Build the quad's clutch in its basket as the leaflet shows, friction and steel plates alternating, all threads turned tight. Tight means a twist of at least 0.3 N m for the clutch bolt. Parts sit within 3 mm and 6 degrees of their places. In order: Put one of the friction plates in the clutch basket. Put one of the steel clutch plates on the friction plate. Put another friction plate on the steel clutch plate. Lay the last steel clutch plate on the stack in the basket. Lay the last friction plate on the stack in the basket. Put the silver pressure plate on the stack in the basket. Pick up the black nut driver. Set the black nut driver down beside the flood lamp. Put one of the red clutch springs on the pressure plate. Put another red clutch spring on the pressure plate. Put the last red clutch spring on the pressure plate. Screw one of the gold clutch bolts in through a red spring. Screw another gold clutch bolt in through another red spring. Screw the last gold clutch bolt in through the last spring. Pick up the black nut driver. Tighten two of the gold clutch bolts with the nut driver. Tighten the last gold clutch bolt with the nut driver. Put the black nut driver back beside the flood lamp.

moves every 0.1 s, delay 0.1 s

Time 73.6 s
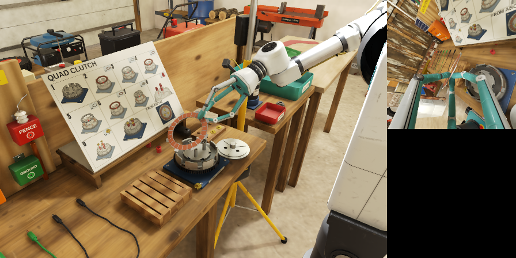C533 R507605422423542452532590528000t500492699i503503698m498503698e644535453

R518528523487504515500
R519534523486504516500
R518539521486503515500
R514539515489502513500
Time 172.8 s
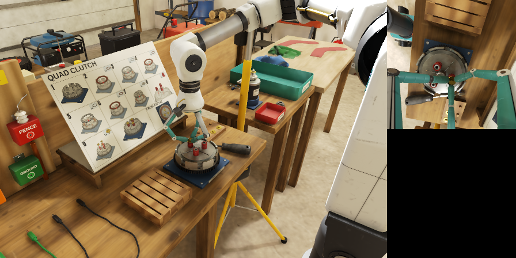C533 R497635429500600500459500591015t500487665i512507667m488507666e572530464

R500501498501582500500e500499500
R499501498501582500500
R499501498501582500500
R499501498501582500500
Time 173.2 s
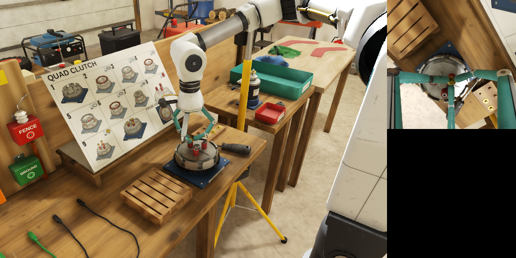C533 R497635429501600500535500594015t500487665i512507667m488507666e572530464

R499501498501582500500e503502501
R499501499500581500500
R499501499500581500500
R500501499500582500500e501501500
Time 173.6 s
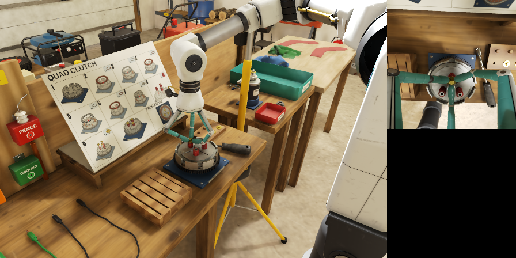C533 R497635429500600499597500522015t500487665i513507667m488507666e572530464

R500501499501582499500
R500501499501582499500t500502500i495496496
R500501499500582499500
R500501499500582500500e504503501
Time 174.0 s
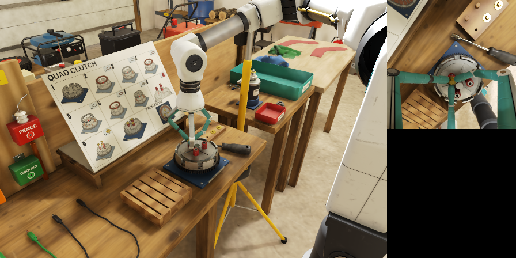C533 R497635429500600499585500448015t500487665i513507667m488507666e572530464

R500501499500582500500
R501501499500581499500e501501500
R501501499500581499500
R501501499500582499500
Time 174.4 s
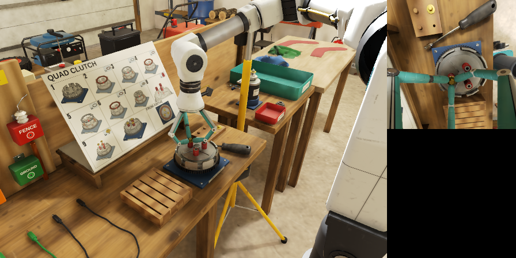C533 R497635429499600500514500401015t500487665i513507667m488506666e573531464

R501501499500582500500e501502500
R501501499500578500500
R501501498500557500500
R501501498500533500500
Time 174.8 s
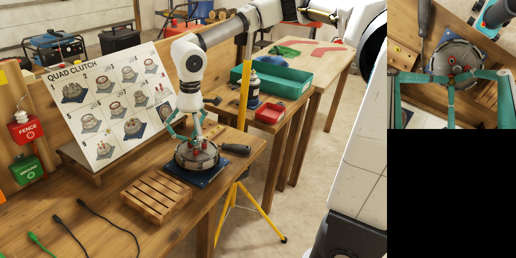C533 R497635429499600500426500432015t500487665i513507667m488506666e572531464

R501501498500514500500
hold
hold
Rt500502501i495496495m504496498
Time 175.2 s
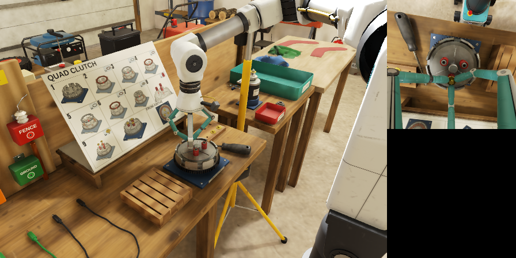C533 R497635429499600500415500448015t500487665i513507667m488506666e572531464

hold
R500499499
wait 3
R501500498500496500500t500501501i497497497m502497499
R501501498500489500500t500501500i499500499m500499500
R501501498500468500500t500499500i501500500m499500500
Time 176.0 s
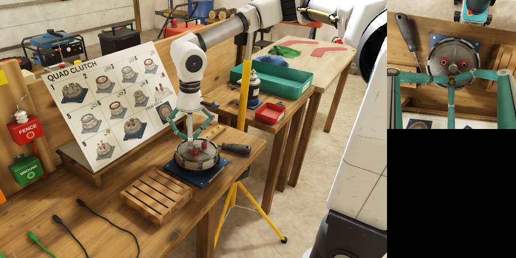C533 R497635429500600500416500447015t500487666i512507667m488506667e572531464

R501501498499447500500t500498500i502501500m499501500
R501501498499430500500t500497500i503501500m498502500e504502501
R501501499500421500500t500497501
R500500499500418500500e500498500
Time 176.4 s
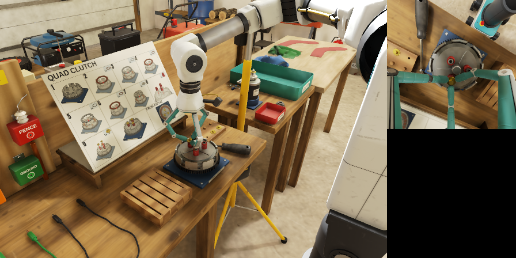C533 R497635429500600500446500416018t500485665i514508667m486507667e573531464

R500499498500418500500t500499500i501500500
R500498498500418500500
R500499498500418500500e500498500
R500499499500418500500
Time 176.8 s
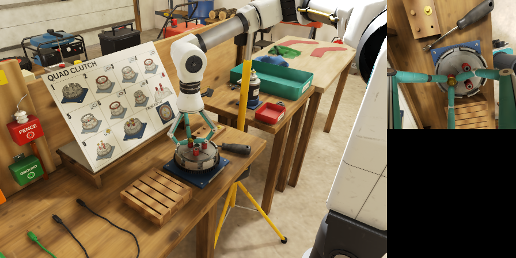C533 R497636429500600499532499405022t500483666i516508667m485508667e572531464

R500499499500418500500t500500501i500501500
R500499498500418500500t500499501m499501500
R500499498500418500500t500499501e503500501
R500499499500418500500t500499501
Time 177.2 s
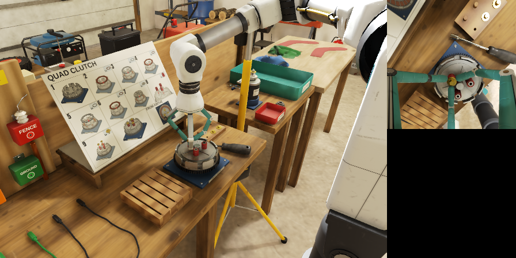C533 R497636429501600500597499476023t500483667i516509667m484508667e572531464

R500498499500418500500m500500501
R500499499500418500500e500498500
R501499499499418500500
R501499498499418500500
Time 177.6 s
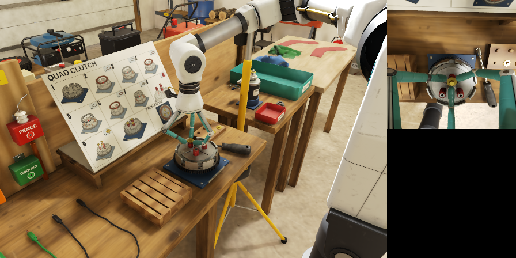C533 R497636429501600500580499560024t500482667i516509667m484509668e571530464

R501499498500418500500
R500499498500417500500e503499501
R500499499500417500500
R500499498500418500500
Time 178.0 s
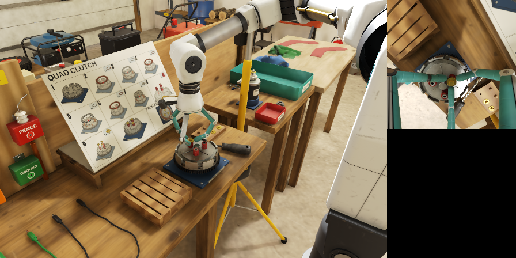C533 R497636429500600500503500600024t500482667i516509667m484509668e571530464

R500499499500418500500
R501499499500418500500e503499501
R501500499500418500500
R500500498500418500500
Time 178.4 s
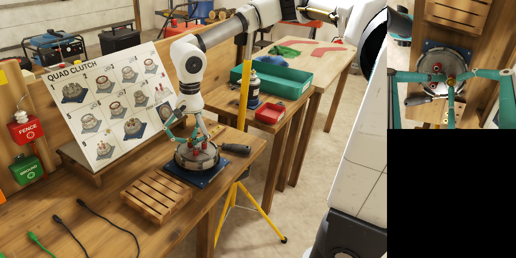C533 R497636429500600501424499565024t500482667i516509667m484509668e572530464

R500499498500422500500t500503500i498499500m503499500e501500500
R500498499500442500500t500505500i496498500m505498500
Ri496498500
Rt500501499i498499499m503499498
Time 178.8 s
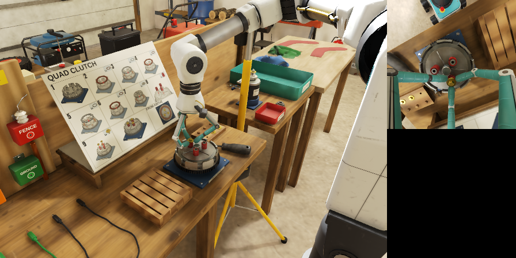C533 R497636429499600500400499493019t500485668i514508668m486508669e572529464

Rt500503497i497498497m505497496
hold
R500499498500503500500m504498497
R500499498500523500500
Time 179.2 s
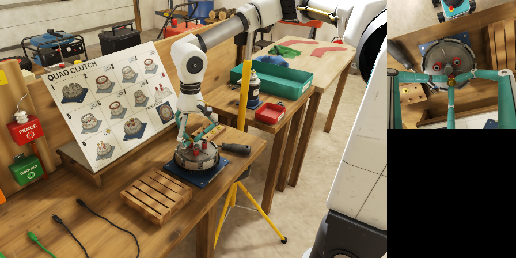C533 R497636429499600500401499486018t500485667i513508667m486507667e572529464

R500499498500546500500
R500499498500564500500e500500500
R500499498500573500500
R500499498501575500500m504497498
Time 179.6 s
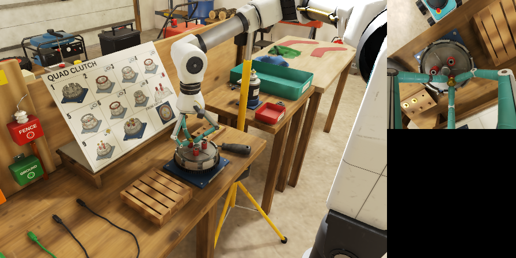C533 R497636429500600500403499523018t500485667i514507666m487508667e572530464

R500499498500577500500t500503498i496498498m505497497
R500499498500577500500t500504498i495498498m506497497
R500499499500577500500e501502500
R500498499500577500500m506496497
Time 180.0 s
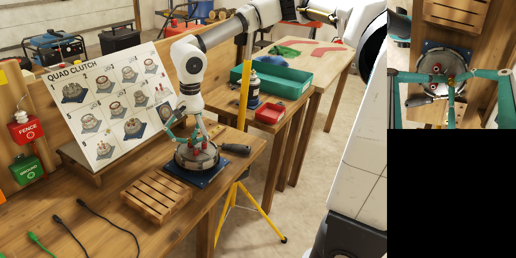C533 R497636429500600500460500592018t500485666i514507666m487508667e572530464

R500499499500577499500
R500499499500577500500e501502500
R500500499500577500500
R500501499501577500500t500500501i497500499m503498499
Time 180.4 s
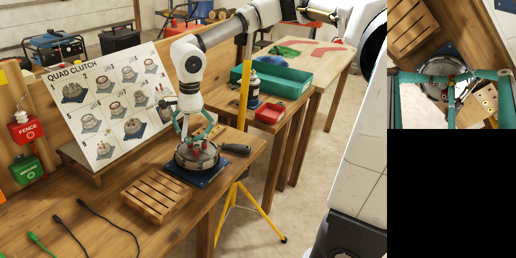C533 R497636429500600500532500595016t500487666i513507666m487508666e572530464

R500501498500577499500e500500500
R500501498500577499500
R500501499500577499500
R501501499501577500500t500501499
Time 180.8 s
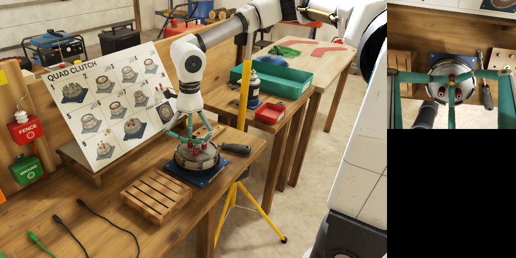C533 R497635429500600499595500530016t500487666i513507666m488508666e572530464

R501501499501577500500
R501501498501577500500e504503501
R501501498500577500500
R501501498500577500500e501501500
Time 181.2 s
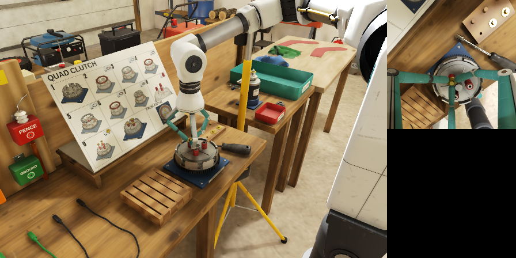C533 R497636429500600499586500449015t500487665i513507666m488507666e572531464

R501501498500577500500i496500499
R501501498500577500500m501498500
R500501498500577500500e501503500
R500501498500577499500
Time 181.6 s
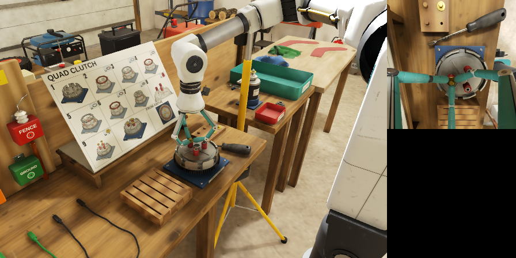C533 R497636429499600499520500402015t500486665i513507665m488507666e573531464

R500501498500577499500
R500501498500577500500e500500500
R501501498500573500500
R501501499500554500500
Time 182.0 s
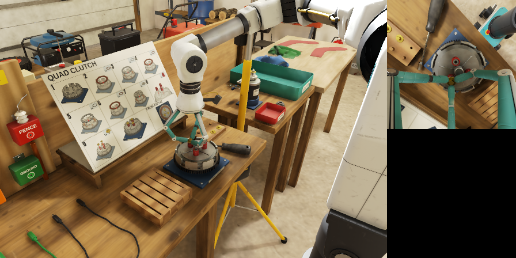C533 R497636429499600500449499414015t500486665i512507666m488507666e573532464

hold
hold
hold
hold
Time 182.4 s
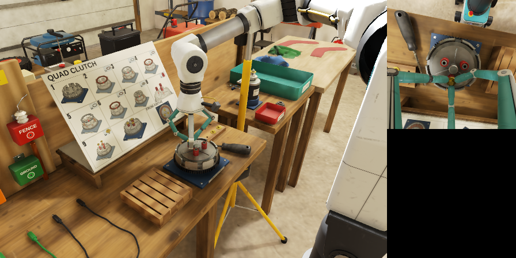C533 R497636429499600500416499446015t500486665i512507666m488507666e573531464

hold
R500499499
hold
hold
hold
R500499499500500500500
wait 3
R500500498500496500500t500500501i498500499m501499500
R500501498500489500500t500500501i499500500
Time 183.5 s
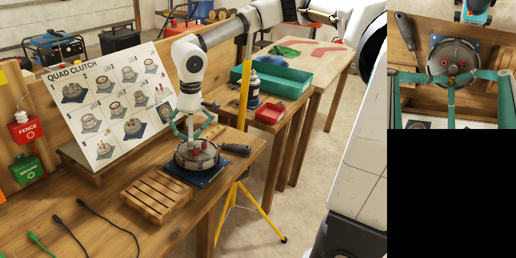C533 R497636429499600500415499447015t500486665i512508666m488507666e573531464

R500501498500468500500t500499500i501500500m499500500
R501500498500447500500t500499499i502501500m499501500
R501500499500430500500t500498499m498502500e501500500
R501499499500421500500t500499500
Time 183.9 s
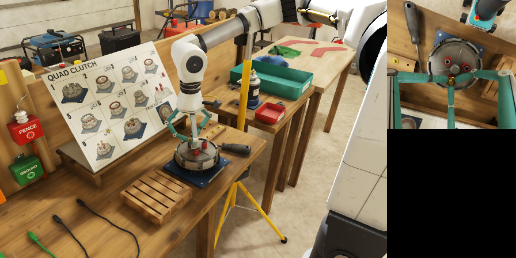C533 R497636429499600500439499420018t500485665i514508666m487507666e573532465

R500498499500419500500
R500498498500418500500
R500498498500418500500e500499500
R500499498500418500500t500499501i501500501m499501501
